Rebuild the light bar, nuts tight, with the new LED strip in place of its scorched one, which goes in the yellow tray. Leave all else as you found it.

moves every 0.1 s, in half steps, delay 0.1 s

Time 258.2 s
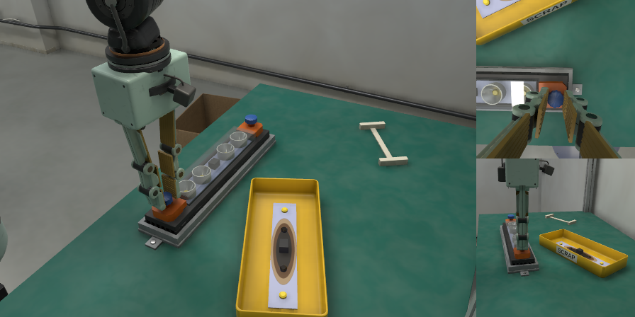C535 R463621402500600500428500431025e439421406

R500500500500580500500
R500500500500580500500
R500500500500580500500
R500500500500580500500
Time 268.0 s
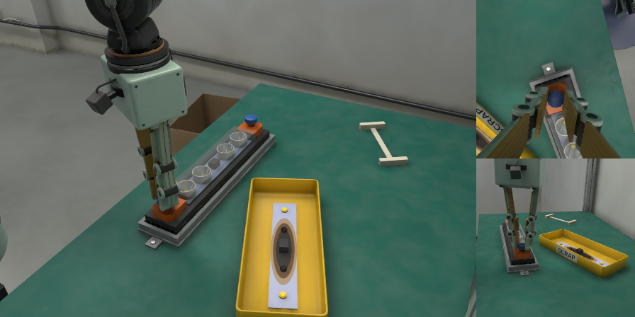C535 R463622402500600500459500591026e439421406

R500500500500554500500
R500500500500522500500
hold
hold
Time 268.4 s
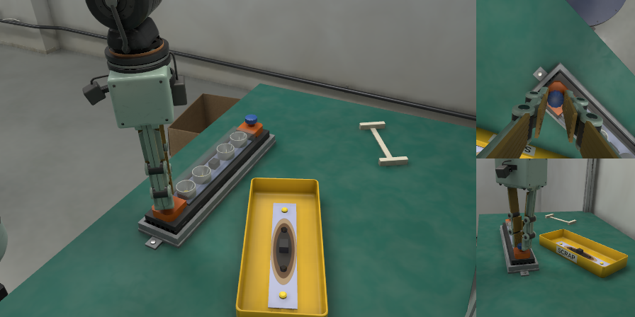C535 R463622402500600500489500599026e439421406

R500500500500500500510
R500500500500500500509
hold
hold
R500500500500490500500
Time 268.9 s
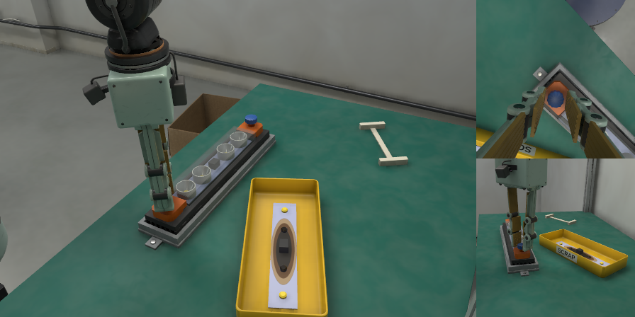C535 R463622402500600500489500599035e439421406

R500500500500462500500
R500500500500434500500
R500500500500422500500
R500500500500422500500
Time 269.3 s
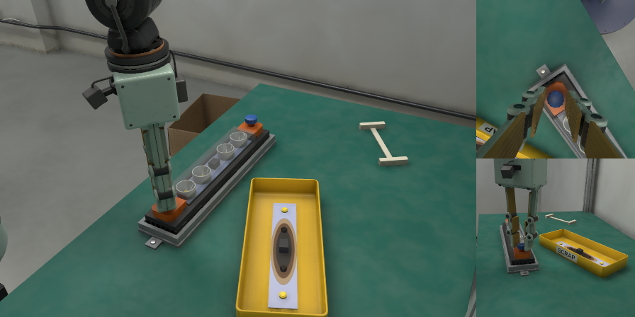C535 R463622402500600500463500593035e439421406

R500500500500424500500
R500500500500422500500
R500500500500422500500
R500500500500422500500
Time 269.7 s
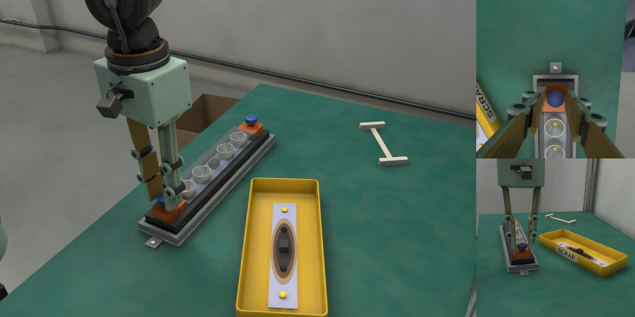C535 R463622402500600500413500549035e439421406

R500500500500422500500
R500500500500420500500
R500500500500420500500
R502500499500420500500
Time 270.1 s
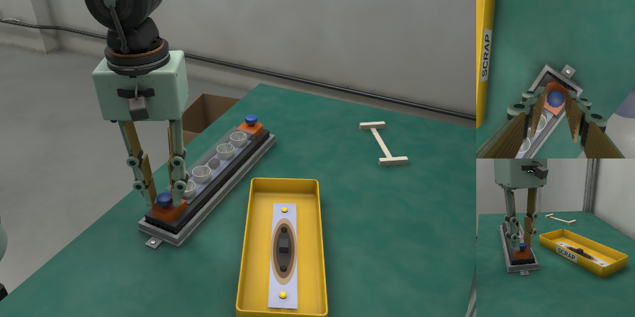C535 R463622402500600500400500491035e439421406

R502500499500420500500
R500500500500420500500
R498500501500420500500
R500500500500420500500
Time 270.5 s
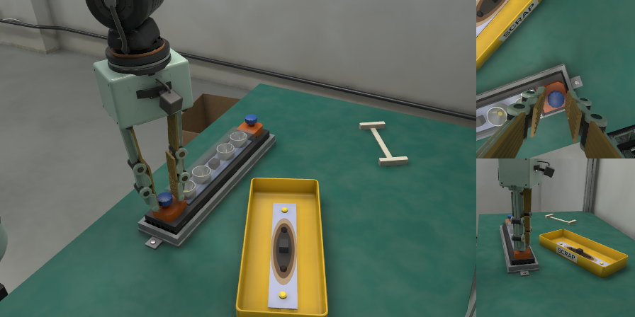C535 R463622402500600500424500435035e439422406

R500500500500420500500
R500500500500420500500
R500500500500418500500
R500500500500420500500
